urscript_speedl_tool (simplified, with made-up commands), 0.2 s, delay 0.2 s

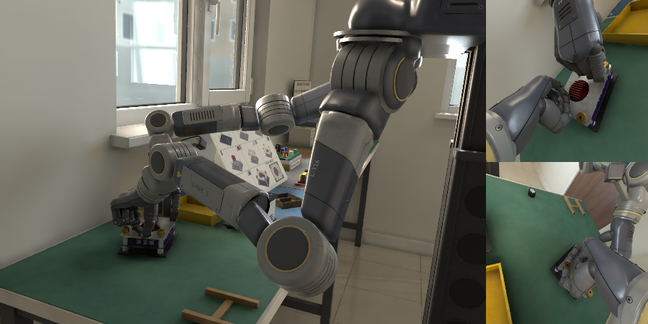R -154 343 915, 0 100 0, 29 0 -96, 2, tips 18 34 106, 19 59 108, 7 44 71, -10 40 63, -21 39 57. L -207 349 818, -8 99 7, 73 11 -67, 0, tips 18 -41 104, 21 -51 106, 7 -45 63, -10 -43 56, -22 -42 51. Base. Camera 386, 1 21 98, 100 -5 0

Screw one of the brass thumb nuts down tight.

right: speedl(in_tool([0.000, 0.000, 0.000, 0.00, 0.00, 0.00]), a=5)
right: rq_move(234)
right: set_thumb([-0.010, -0.008, -0.002])
right: set_index([0.005, 0.011, -0.002])
right: set_middle([0.000, 0.000, 0.000])
right: set_ring([0.000, 0.000, 0.000])
right: set_little([0.000, 0.000, 0.000])
left: speedl(in_tool([0.000, 0.000, 0.000, 0.00, 0.00, 0.00]), a=5)
left: rq_move(255)
left: set_thumb([0.000, 0.000, 0.000])
left: set_index([0.000, 0.000, 0.000])
left: set_middle([0.000, 0.000, 0.000])
left: set_ring([0.000, 0.000, 0.000])
left: set_little([0.000, 0.000, 0.000])
set_base([0.000, 0.000, 0.00])
